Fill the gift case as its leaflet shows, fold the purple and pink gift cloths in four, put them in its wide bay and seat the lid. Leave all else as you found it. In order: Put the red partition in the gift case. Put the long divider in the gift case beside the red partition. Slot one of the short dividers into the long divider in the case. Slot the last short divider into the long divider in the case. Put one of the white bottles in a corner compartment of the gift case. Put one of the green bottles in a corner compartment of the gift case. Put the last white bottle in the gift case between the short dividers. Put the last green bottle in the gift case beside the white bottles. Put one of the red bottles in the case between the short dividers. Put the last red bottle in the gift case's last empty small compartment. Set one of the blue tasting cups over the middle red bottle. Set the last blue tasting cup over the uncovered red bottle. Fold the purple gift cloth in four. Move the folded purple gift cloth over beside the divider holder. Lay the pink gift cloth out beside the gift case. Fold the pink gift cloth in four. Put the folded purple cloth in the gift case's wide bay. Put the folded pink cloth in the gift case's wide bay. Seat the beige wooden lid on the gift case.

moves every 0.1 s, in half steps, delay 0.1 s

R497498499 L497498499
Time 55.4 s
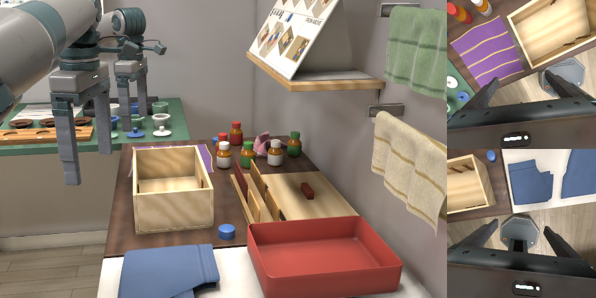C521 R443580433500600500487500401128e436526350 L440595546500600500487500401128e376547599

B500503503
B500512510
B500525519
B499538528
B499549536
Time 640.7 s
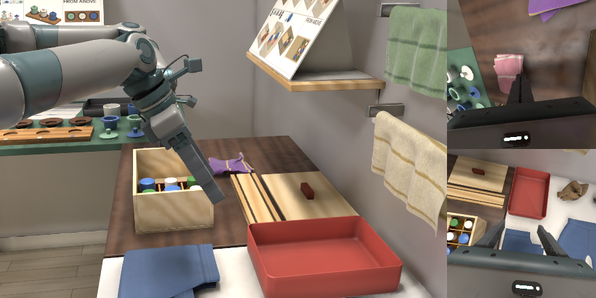C521 R497590433549587510520500402090e417533356 L453630577493593536518537409003e421548627

L500510486
L500504493
hold
hold
hold
L498498504500500500510
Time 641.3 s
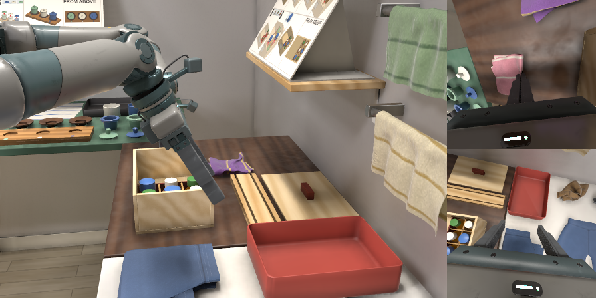C521 R497590433549587510520500402090e417533356 L454632574492593536518537409003e423549624

L496496509500500500520
L495494515
L495492518500500500513
L495492518
L495490515500500500503
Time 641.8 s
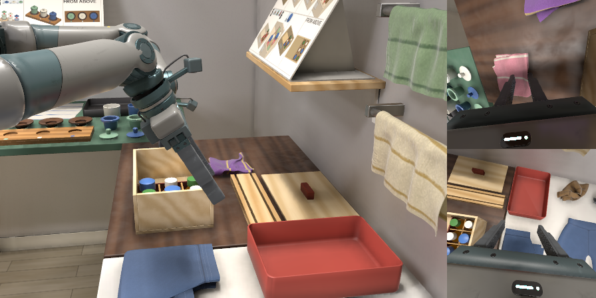C521 R497590433549587510520500402090e417533356 L453632576492593536518537409036e422549626

L497488507497500499500
L499486498494500499500
L500484488492500498500
L500482481489500497500
L502480477489500497500
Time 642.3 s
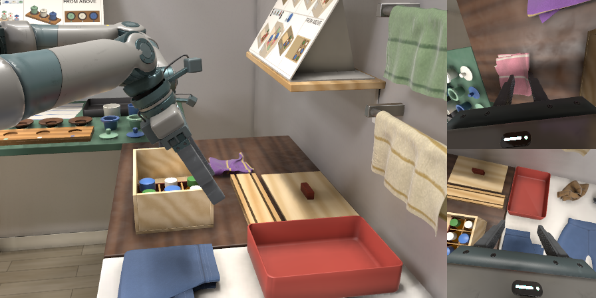C521 R497590433549587510520500402090e417533356 L453629576493594534518534408039e421548628

L504478476488500496500
L504480476489500497500
L503482479489500497500
hold
hold
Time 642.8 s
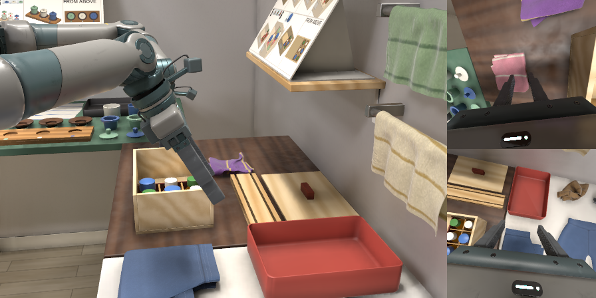C521 R497590433549587510520500402090e417533356 L454626571494596526519527406039e420547629

hold
L497498499
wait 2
L500496500497502499500
L504492500497506499500
L508488497496512500500
L515482493493518500504
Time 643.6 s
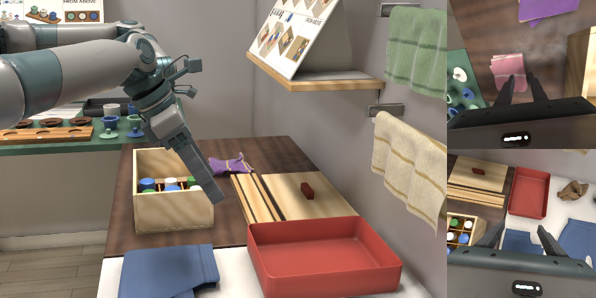C521 R497590433549587510520500402090e417533356 L455625571495597525518525405039e420546629

L520476490490526499500
L526470488489532497500
L529466486487536499500
L532466487488538500500
L532472487488540500500
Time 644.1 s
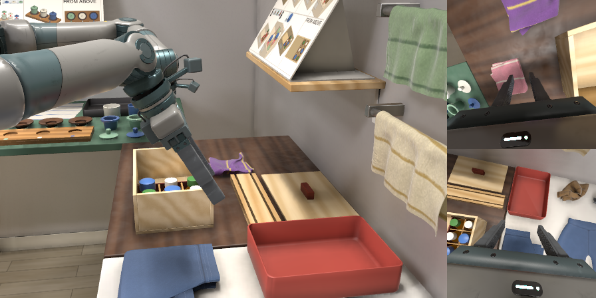C521 R497590433549587510520500402090e417533356 L459620569499598519501519402043e419544630

L533478489489542502503
L532484491491542501500
L533490493494542502500e504494495
L532494491494542502500e508496490
L533496493495542503500e510496486
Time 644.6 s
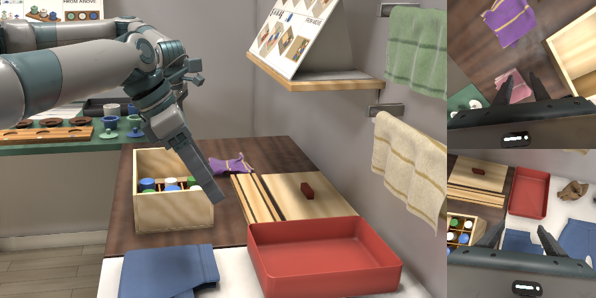C521 R497590433549587510520500402090e417533356 L466616566502599512473512404046e419543630

L532498494495542503500
L532498494497542502500
L532498494497542502500
L532498494497542502500
L532498494497542502500
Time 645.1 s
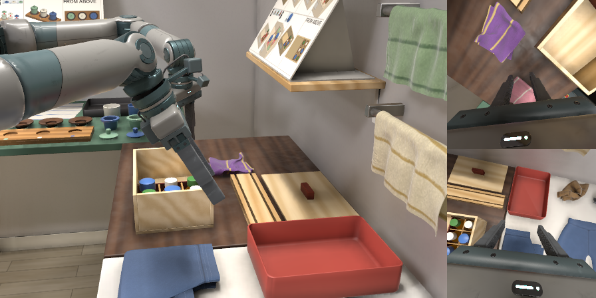C521 R497590433549587510520500402090e417533356 L473616564503600509447509416046e421542628

L532498494495542503500
L532498494495542503500
L532498494495542503500
L532500494497544502500
L532500494497544502500
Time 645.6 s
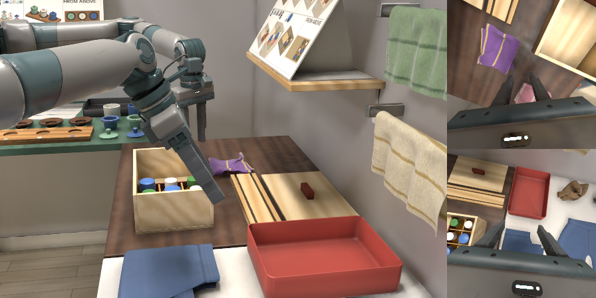C521 R497590433549587510520500402090e417533356 L479616563502600505425505435046e423543625

L532500494497542502500
L532498494497542502500e515502479
L530498495497542502500e513500480
L528496496496540500500e513500480
L526498496497536502500e513502480
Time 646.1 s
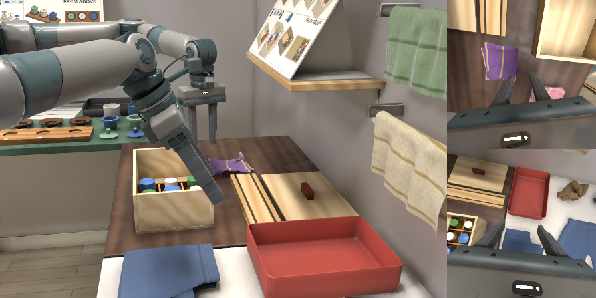C521 R497590433549587510520500402090e417533356 L486616562501600502409502459046e426544621

L521498496497530502500
L515498498497522502500
L509498499498514501500
L504498500499508498500
hold
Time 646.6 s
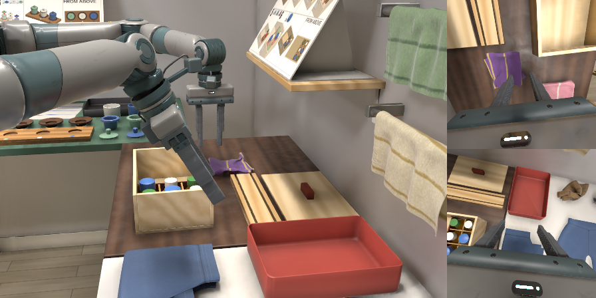C521 R497590433549587510520500402090e417533356 L491616561499600500402499478046e428544618

hold
hold
L503502501
L508508502500500500503
L517516501
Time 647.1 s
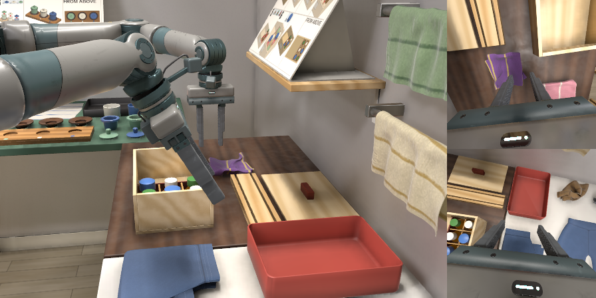C521 R497590433549587510520500402090e417533356 L491616561500600500402500480046e428544618

L524524501
L529528501
L531532500500500500503
L528532499
L523532499
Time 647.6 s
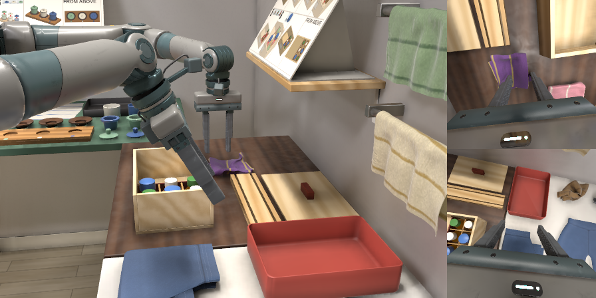C521 R497590433549587510520500402090e417533356 L497622560499600500402499480052e430547614

L515530502501500497500
L507528503
L501528502
L498528501
L498524501
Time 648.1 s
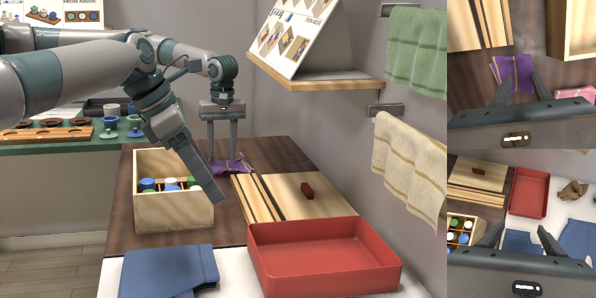C521 R497590433549587510520500402090e417533356 L499628560500600500402500480052e431551611

L498516501
L498508501
hold
hold
hold
hold
